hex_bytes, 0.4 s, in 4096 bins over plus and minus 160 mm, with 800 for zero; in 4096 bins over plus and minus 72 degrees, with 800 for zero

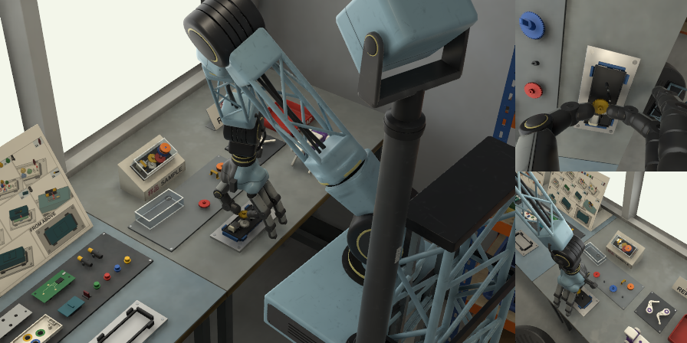R -17 1394 1546, 1 100 -1, 90 -1 -43, 18, tips 0 -22 159, 30 95 176, 0 19 161, -30 95 176. Camera 2237, 1 63 78, 100 -1 0

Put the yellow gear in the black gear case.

8017FC831800800800FB3800800800800800800800800800800800800
